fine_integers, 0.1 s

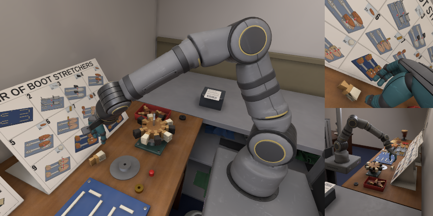R 539 109 98, -1 -1 -100, 92 -40 -1, 29, tips 13 19 105, 20 60 105, 5 60 106. Base. Camera 209 430 486, 30 -80 -53, -92 -38 6
53857,10860,9782,26211,17258,-228,2878,1254,1864,10467,1984,6001,10507,537,6002,10571,0,0,0

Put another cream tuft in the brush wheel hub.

54770,11515,7355,25547,18271,-39,2891,1265,1893,10470,1982,6007,10505,534,5952,10567,-8,3,2
